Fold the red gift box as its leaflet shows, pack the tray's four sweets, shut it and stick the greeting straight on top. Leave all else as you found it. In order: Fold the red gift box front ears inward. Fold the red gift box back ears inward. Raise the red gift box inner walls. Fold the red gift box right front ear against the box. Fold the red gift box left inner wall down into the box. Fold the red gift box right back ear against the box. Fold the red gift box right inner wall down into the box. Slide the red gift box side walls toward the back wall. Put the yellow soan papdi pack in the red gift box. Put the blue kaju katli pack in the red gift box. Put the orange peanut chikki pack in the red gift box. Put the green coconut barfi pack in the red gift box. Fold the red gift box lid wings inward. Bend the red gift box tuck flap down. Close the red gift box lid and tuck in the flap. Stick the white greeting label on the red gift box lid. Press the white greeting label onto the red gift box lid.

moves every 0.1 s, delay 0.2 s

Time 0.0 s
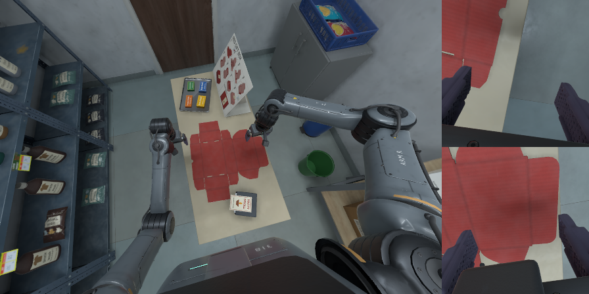C572 R548690325500600500597500524094e606590293 L441688312500600500403500476094e445646223 E486572

hold
B505500495
B518500481
B534500465
B545501455
B547502453
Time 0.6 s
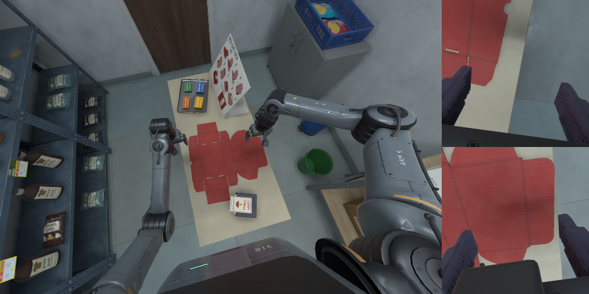C572 R548690324500600500597500524094e605590293 L441688311500600500403500476094e445646220 E486572

B540502459
B526502473
B512501488
B512503487
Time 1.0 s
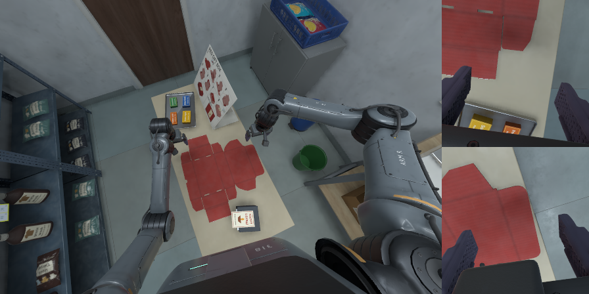C572 R548689325500600500597500524094e605590292 L441687313500600500403500476094e445646220 E486572

B524506474
B539509460
B546510453
B543510456
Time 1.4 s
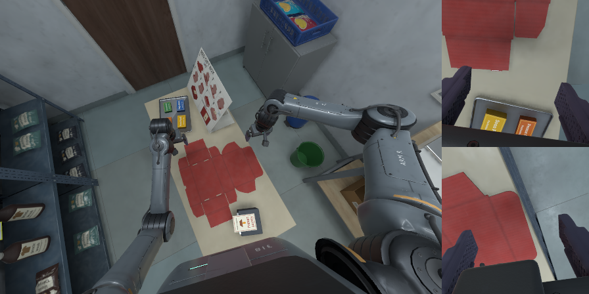C572 R548690324500600500597500524094e605590293 L441688312500600500403500476094e446646220 E486572

B532507467
B516503484
hold
hold
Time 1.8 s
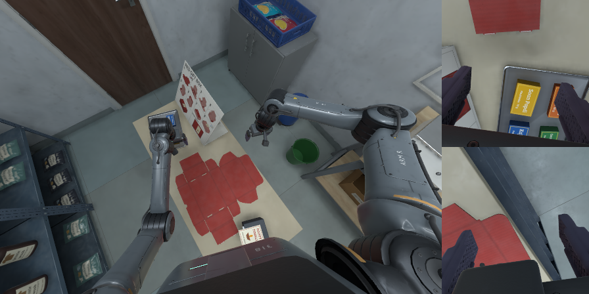C572 R547689325500600500597500524094e606590292 L441687312500600500403500476094e446646221 E486572

hold
hold
hold
hold
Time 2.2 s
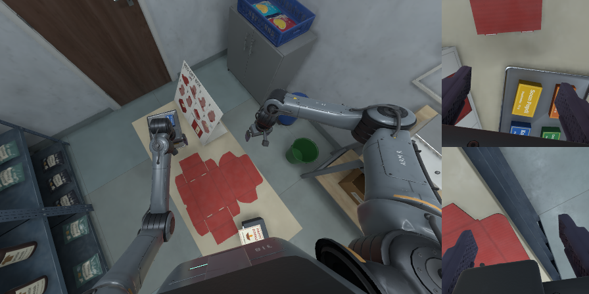C572 R548690325500600500597500524094e606590293 L441688312500600500403500476094e445646223 E486572

E506518
E526512
E555502
E577493
E579487
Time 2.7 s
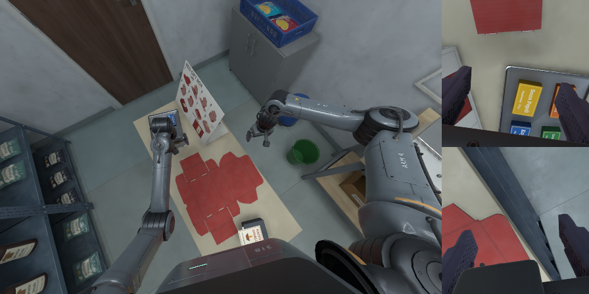C572 R550690323500600500598500521094e608590289 L443688314500600500402500479094e445646224 E488572

E559486
hold
hold
hold
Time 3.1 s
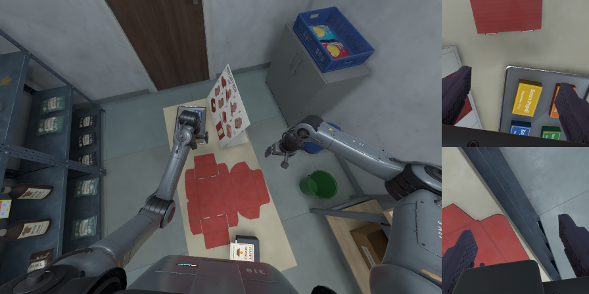C570 R575690303500600500599500490094e619591253 L470688327500600500401500510094e444646241 E506570

hold
hold
hold
R485501486507500502460 L499501499505510501460
R470502471515501504460 L497502498511519502460
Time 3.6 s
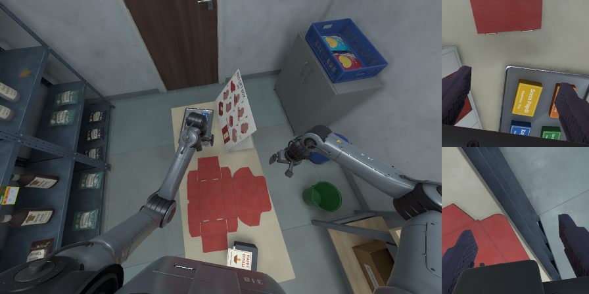C569 R578690299500600500599500485094e620591247 L475688328500600500401500515094e444647243 E509569

R463504462516501505460 L495504494513523504460
R462503464515501504500 L496503496512524505500
R462501466514500504460 L496501499511524505500
R463503465512500504460e503511483 L496502497511524506460
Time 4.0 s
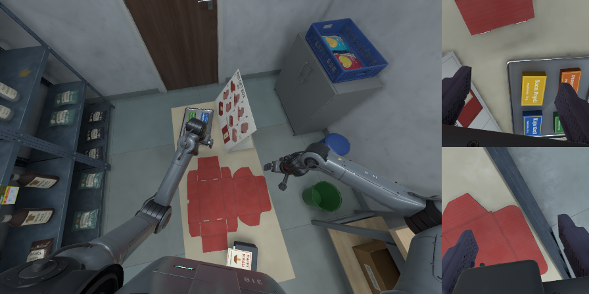C569 R568691289496599517599507485086e626593237 L474689327498599513407493537094e439649238 E509569

R463504464510500503467 L496504495511525508460
R461504465508499502500 L494504496510526510470
R461504466506499501500 L493504496508527511500
R461505466505499501500 L494505495507527512500
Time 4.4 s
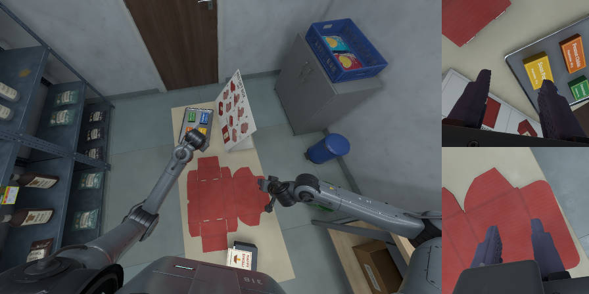C569 R551692273491593535598514486028e628599229 L472690325496595531429476566054e426650233 E509569

R461506465504499501500e483520510 L494506493506528513500
R461506465502499500500e475518525 L493506493505529514500
R461506467501498500500e466518534 L492507493503529514500
R461507468499498500500e460521532 L491508492501530515500
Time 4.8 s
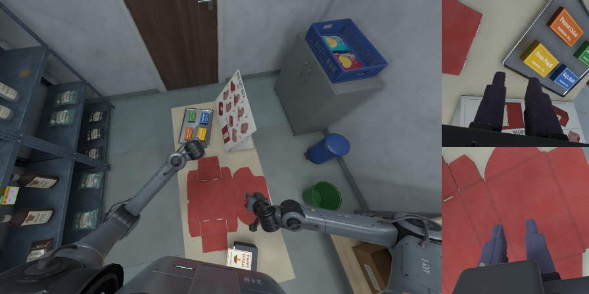C569 R534695257490590541598516489024e622609230 L469693323494590543467457584024e409646234 E509569

R461508466497498499500 L492509490499530516500
R459508467496498498500 L491510490497530516500
R459509465494498498500 L491511490495530515500
R459509465493498498500 L491513488493529514500
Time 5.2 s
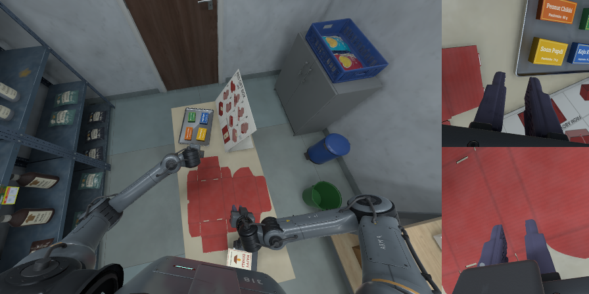C569 R517698243489591540599515492024e606619241 L465696319495588548518454587024e397640239 E509569

R460509466492497498500 L491512490492528512500
R459509467490496497500 L491512490491528511500
R459510466489496497500 L491512489489526510500
R459511465488497497500 L491511489488525508500
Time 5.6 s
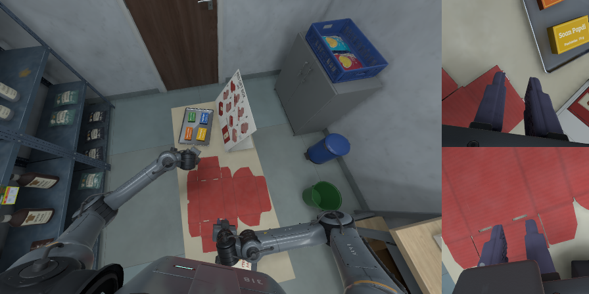C569 R499702227492595530599511494024e592638227 L461701314496591542563470571024e395638241 E509569

R460510467487496496500 L492511490488525506500
R459510467485496496500 L491511490488524505500
R459510467484496496500 L491512489487522504500
R462510469484496496500 L493510490487520503500e506494519
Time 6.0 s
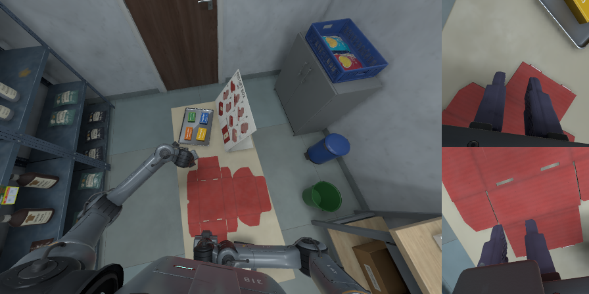C569 R481706212496599511600504499024e573650204 L457706310498596527589489544024e398639243 E509569

R477506481490497498500 L496506494492512502500e503494515
R493501494497499500500 L499502499497504501500
hold
hold
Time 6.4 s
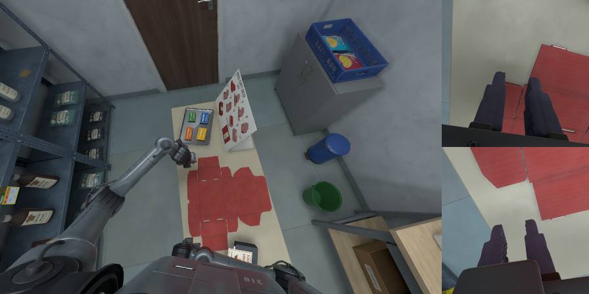C569 R465710200501599489600499504024e554652187 L454710306499599511598499518024e400636249 E509569

R500513501 L499513500
R500526501 L499526500
R502531500 L500531499
R501529500 L500529499
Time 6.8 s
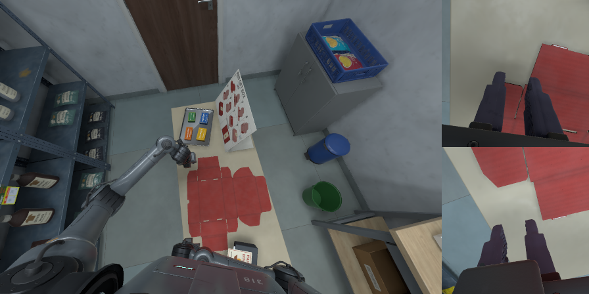C569 R466712200501599490600499504024e554652187 L454712306499599510598499518024e400637249 E509569

R501526500 L500525499
R500522500 L500522500
R500517500 L500517500
R500512500 L500512500
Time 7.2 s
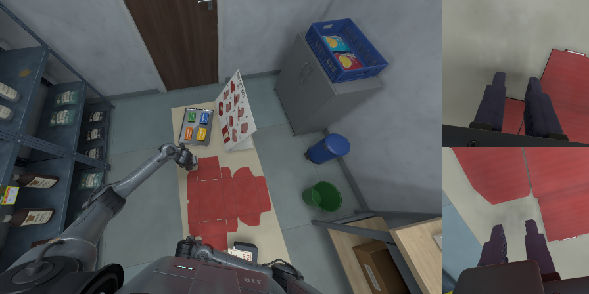C569 R466725200501599490600499504024e553652188 L454725305499599510598500518024e400637248 E509569

R500506500 L500506500
hold
hold
R500501502 L500501498
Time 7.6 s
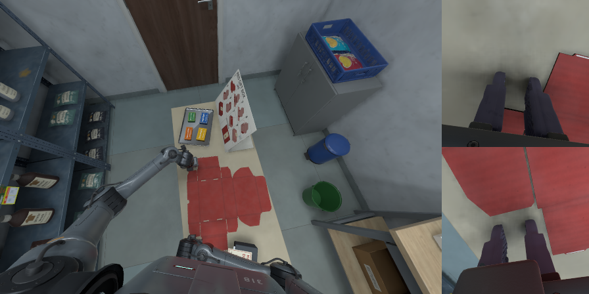C569 R466730200501599490600499504024e551652189 L454730306499599510598500518024e401638248 E509569

R500500504 L500499495
R499500510 L501499489
R499500514 L501499487
R499500512 L501499491
R500500506500499500500 L499500497500499500500
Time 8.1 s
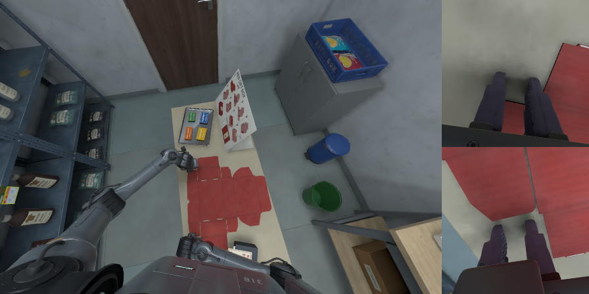C569 R466730203501599489600499504024e551652189 L455730302499599510598500518024e400638247 E509569

R499500506501499500500 L494501498499498500500
R498500507501498500500 L488501499499497500500
R496500509501496500500 L480501500499495500500
R495500510501495500500 L476501501499494500500
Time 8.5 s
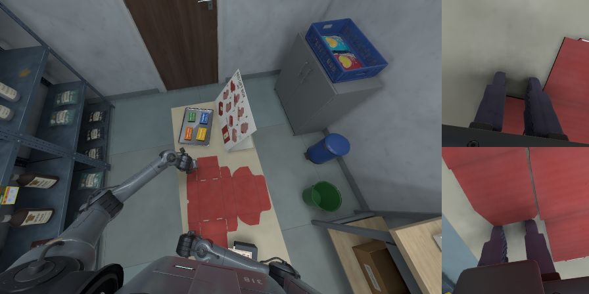C569 R466730204501599489600499506024e550652190 L453730302498599511598499520024e398638246 E509569

R495500510501495500500 L478501501499495500500
R497500509501497501500 L485500500499496501500
R498499506500500507500 L492500498497497506500
R499498504499501513500 L498500497495498512500
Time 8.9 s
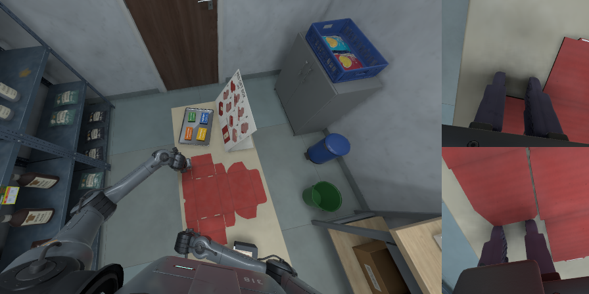C569 R464730207502599489599499514024e548652191 L444730303497599511596499527024e394636244 E509569

R500497504499502516500 L502499497494498515500e533511511
R500497504499501515500 L502498497495499515500
R500498504499495510500 L501499496497506510500
R499498505500490505500 L501499495498511505500
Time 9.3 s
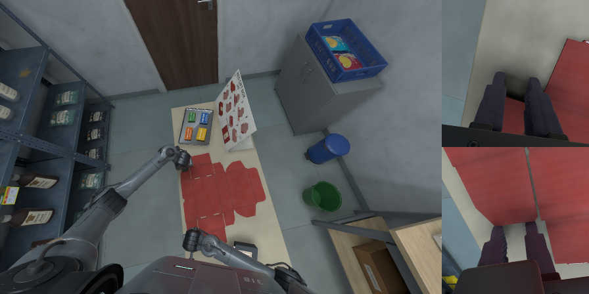C569 R464729207484598486597518514024e553652186 L443729303480598506594517530024e401638247 E509569

R498494506501493502500 L499494496498508502500
R498488508 L501489495498504499500
R498484510504500496500 L503487491497501494500
R497483512508501492500 L502487488496499490500
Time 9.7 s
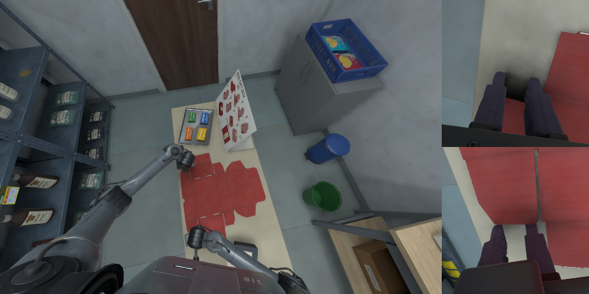C569 R464728207479596483594524523024e555651182 L443727303474596507595524519024e405639250 E509569

R496484516509502490500 L502487484496499488500
R496486519508502490500 L503488481496499488500
R495490523509502491500 L504492476495499488500e483497488
R495493524510502493500 L505494475494498489500e482494493
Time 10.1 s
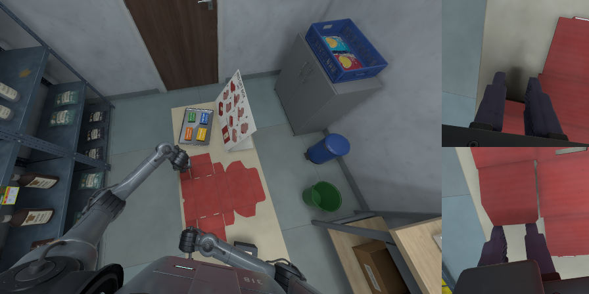C569 R463721212491599492597511523024e554652188 L444720299488599504597511520024e400638246 E509569

R495496525509501497500 L505496475493499493500e487493500
R495498525508500500500 L506499475492500497500e494493505
R495503526508500501500 L507503475491500498500e497494507
R494507526509500502500 L506507474491500498500e498496507
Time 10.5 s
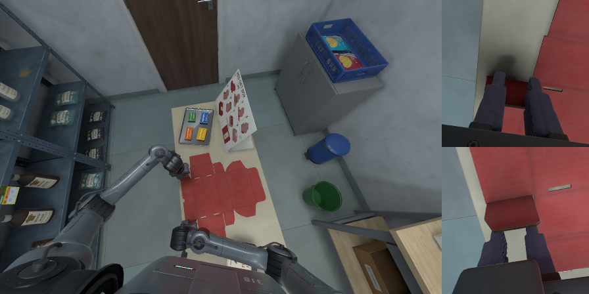C569 R461718222499600506598500521024e550652201 L446718288501600495598500521024e393636242 E509569

R494512524509500502500 L504512476491500498500e499498506
R496516521508500502500 L505516477491500498500e502498506
R497520517507500502500 L504520482492500498500e503498507
R497520513505500502500 L503520488495500499500e504499507
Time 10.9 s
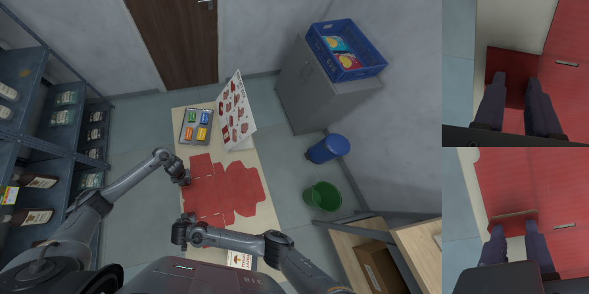C569 R458722233496598519598499521024e549651212 L449722277504598481598500521024e392634245 E509569

R498513507503500501500 L501513494e502500504
R500502500500500500500 L500502499e499498502
R502487490495500499500 L498486508504500501500e490490507
R504473481491500498500 L496473518509500502500e482480513
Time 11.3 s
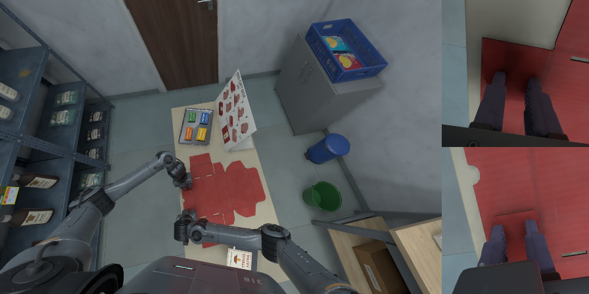C569 R457728238495597525598500521024e547649218 L450728273505597475598500521024e393634247 E509569

R506472474489500498500 L494472527511500502500e483476518
R507479469489499497500 L493479532511500502500e487478519
R509490464489499497500 L493490535511500502500e493485514
R511498464489500498500 L495499537510500502500e501494508
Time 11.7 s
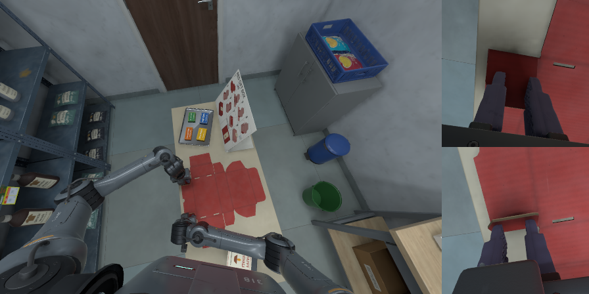C569 R459718229497599512598500521024e549651210 L448718281503599488598500521024e387627252 E509569

R526503470492500498500 L511503537507501502500
R543505479496499498500 L531504537505501501500
R553506489497498499500 L545504533504502500500
R554506495497498500500 L548505526503502501500
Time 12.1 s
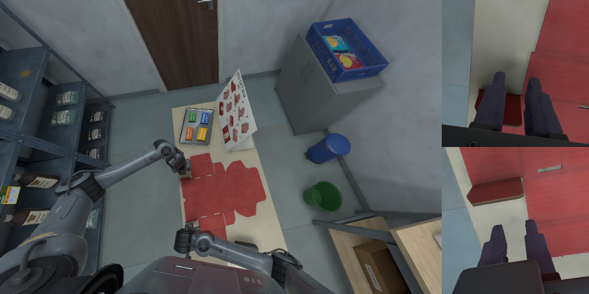C569 R468718215500600499598500522024e553652196 L449718297500600501598500521024e389624258 E509569

R552505499497498500500 L547505522503502501500
R553505501497498499500 L549505522503502501500
R553507501498498499500 L548506521503502501500
R551510501498498499500 L547508520503502501500
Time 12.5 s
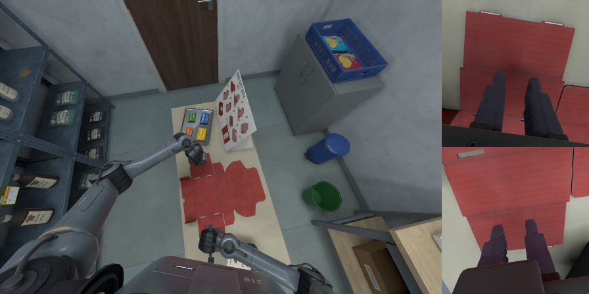C569 R492720213501600494597501525024e572650186 L470720309499600505598500518024e408628267 E509569

R542518502497498499500 L539517516503502500500
R530523502 L529523511503501500500
R515516501499499500500 L513516505
L504505501
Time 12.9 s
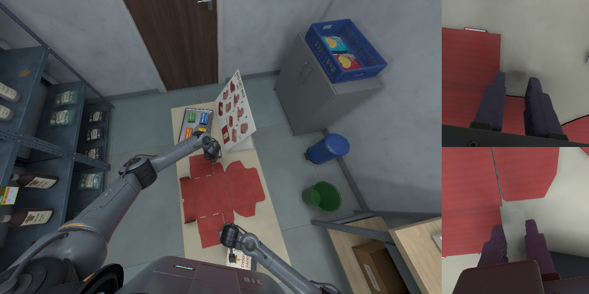C569 R512726214502600490596501528024e583645174 L489726317498600509599501515024e429628273 E509569

hold
hold
hold
hold
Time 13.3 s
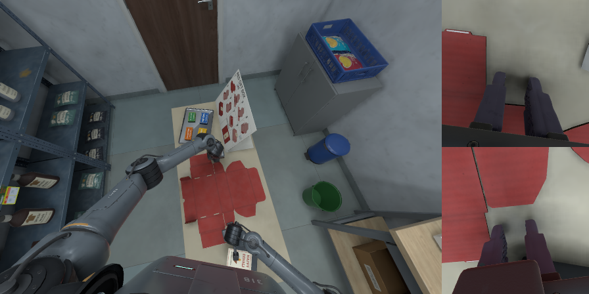C569 R514729214502599490596501529024e584644173 L491728318498599510599501515024e434628273 E509569

L500501500
L501501499
hold
hold
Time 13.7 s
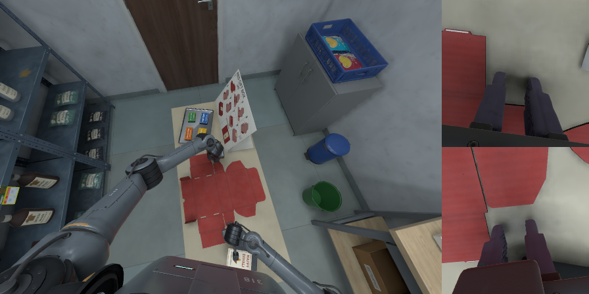C569 R514729214502599490596501529024e584645173 L491729318498599511599501515024e434629273 E509569

hold
R500504502 L499503499
R499507505 L499506497
R497505510 L501505491
R497501513 L502501487
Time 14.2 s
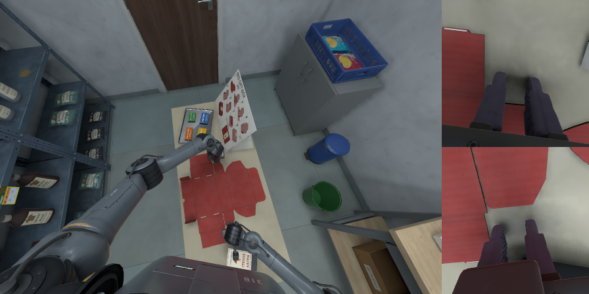C569 R514729214502599490596501529024e584645173 L491729317498599511599500515024e434629273 E509569

R498501510 L501500491
R499500504501500499500 L500500497500500499500
R498499504503499494500 L501500497500501493500
R498498504504499488500 L500499497501502487500
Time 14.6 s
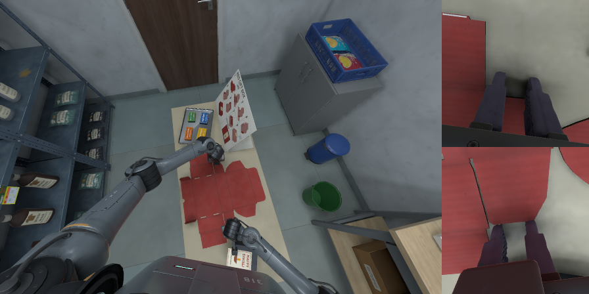C569 R513730218502599489596501529024e580646174 L492730314498599511599500515024e433630271 E509569

R498498504505498485500 L499498497501503485500
R499498504505499486500 L500498497501502485500
R499499504504506491500 L501499496501495489500
R499499505503512496500 L501498495500489495500
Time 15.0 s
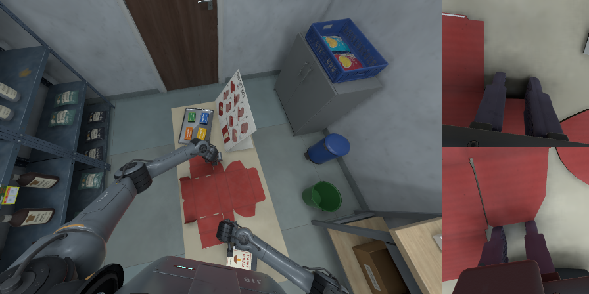C569 R513730218518598493594484530023e581648186 L492729314513598514598485514024e422631269 E509569

R500494506502509499500 L503493496499492498500
R500488508502503501500 L503489495
R498485510503500506500 L502488491495501504500
R498485512503500510500 L503487487492502508500
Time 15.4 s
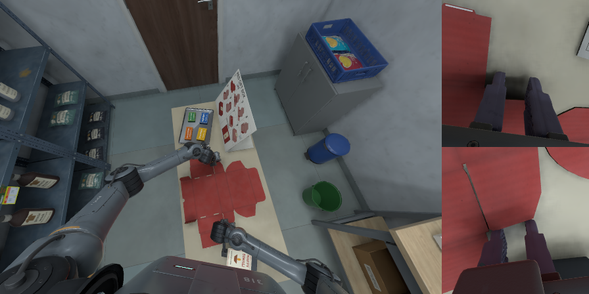C569 R513728218526596493595475520024e579649189 L492728314521596517594476524024e416632266 E509569

R498485516503499512500 L505487484491502510500
R497486518504499513500 L505488480491502510500
R496489523505499512500 L506492476491502509500
R495493525506498510500 L505494475491502508500
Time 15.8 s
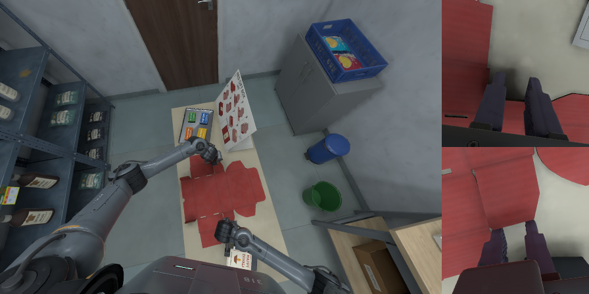C569 R512722222515599496597487520024e583647184 L493721311512599510596486524024e421631269 E509569

R494496526507499507500 L505496474490501504500
R495499526508500504500 L505498475491500500500
R494503526509500503500 L504502475491500499500
R494507525509500502500e512499538 L506507475491500498500
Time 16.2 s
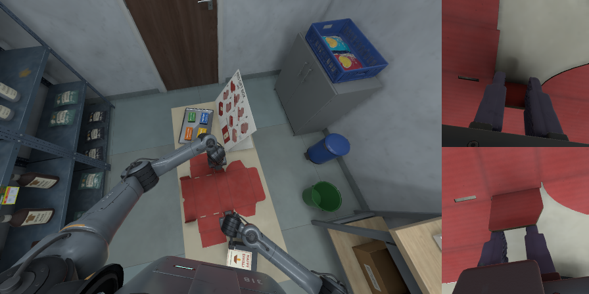C569 R510718232500600504598499522024e585646181 L495718300502600496598499522024e430631270 E509569

R495512524509500502500e510498540 L507513476491500498500e506502499
R495516523508500502500e507497537 L505516477491500498500e507501500
R496520517507500502500e502497529 L503519483493500498500
R497520512505500501500e499498520 L503521487495500499500
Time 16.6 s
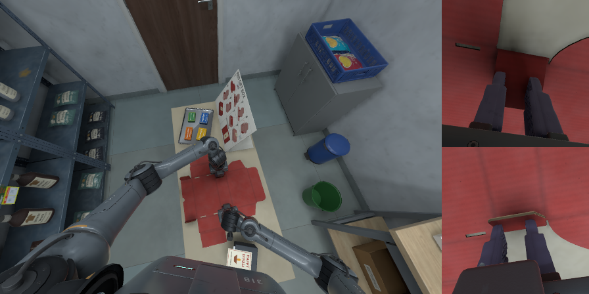C569 R508721243496598518598500522024e590646197 L498721289504598483598500522024e433632269 E509569

R499513505 L501513492
R500502501 L500502499
R501486492496500500500 L498487508504500501500
R503472482491500499500 L496473518509500502500
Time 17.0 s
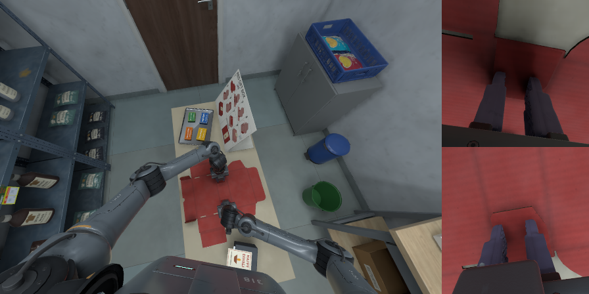C569 R507728249495597525598500522024e589645206 L499728284505597475598500522024e436633267 E509569

R505472473489500497500 L494471527511500502500
R507479468489500497500 L492479532511500502500e490488514
R509490464489500497500 L492490536511500503500e494485516
R507500463489499497500 L490499536511500503500
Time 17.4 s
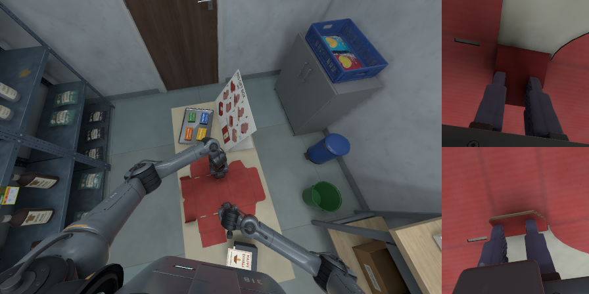C569 R508719242497599514598500522024e588646193 L497719290503599486598500522024e431631270 E509569

R491503464492499498500 L475503528508501502500
R472503465496499499500 L460504520504502501500
R465504466497498499500 L453504518503502501500
R468505465497498499500 L456504519503502500500
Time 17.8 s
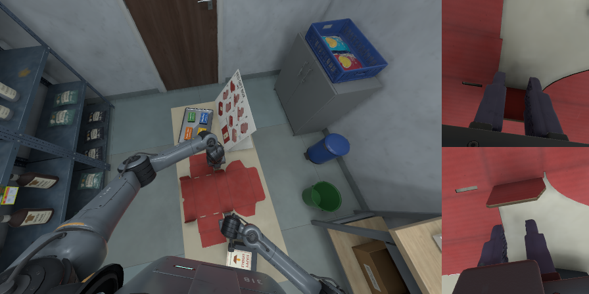C569 R509717226500600499597500522024e582646178 L491717305500600501598500521024e427626275 E509569

R472505460497498500500 L459506523503502500500
R478506458497498500500 L462506528503502500500
R489507455497498500500 L471506536503502501500e495495503
R499509456497498500500 L481509540502501501500
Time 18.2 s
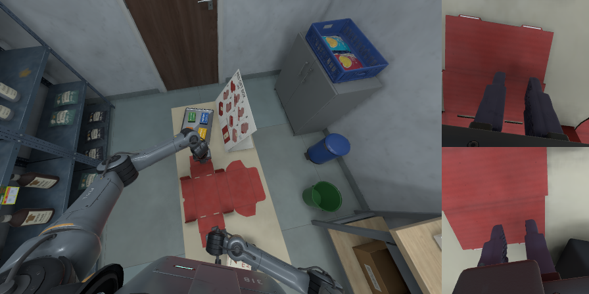C569 R495719210501600495597500525024e578649185 L471719314499600505598500518024e413623274 E509569

R507517466497498499500 L493517532502501500500
R508523481 L499523521503502500500
R504517492498499500500 L500517509
L501506502
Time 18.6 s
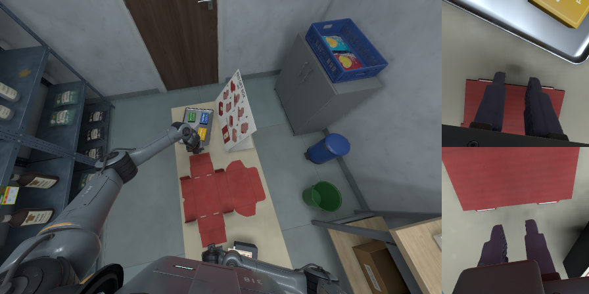C569 R493724192502600491596500528024e579649187 L462724329498600508599500516024e415622276 E509569

hold
hold
R500503503 L501503499
R499505507 L502506498
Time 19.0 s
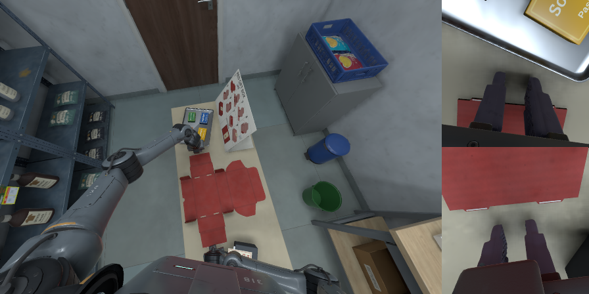C569 R494729190502599490596501529024e579649186 L462728331498599510599500515024e418622277 E509569

R497504512 L503505492
R497501514 L503502488
R498500509 L502500491
R499500503501500499500 L501499497500500499500
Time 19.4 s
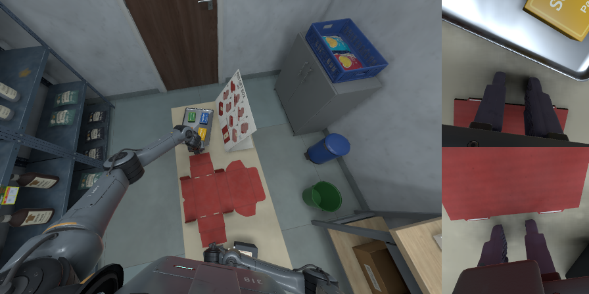C569 R493730193502599490596501529024e577649186 L463730330498599510599500515024e419623276 E509569

R500499503503500494500 L501500497500501494500
R499498503504499488500 L500499498501502488500
R498497503505498485500 L499498497501502484500
R498497503505499486500 L499498497502501484500
